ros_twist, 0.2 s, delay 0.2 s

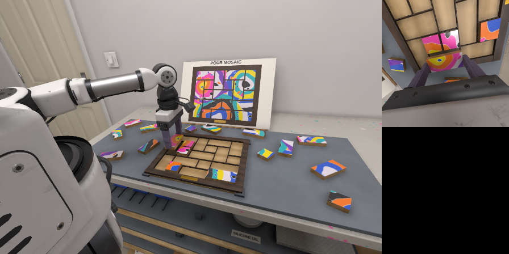R 665 80 61, 0 0 -100, -100 -1 0, 80. Base. Camera 194 -193 389, 81 35 -47, 35 -93 -9

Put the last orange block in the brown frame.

twist: {linear: {x: -0.001, y: -0.001, z: -0.045}, angular: {x: 0.00, y: 0.00, z: 0.00}}
gripper: {position: 0.071}
cmd_vel: {linear: {x: 0.000, y: 0.000}, angular: {z: 0.00}}
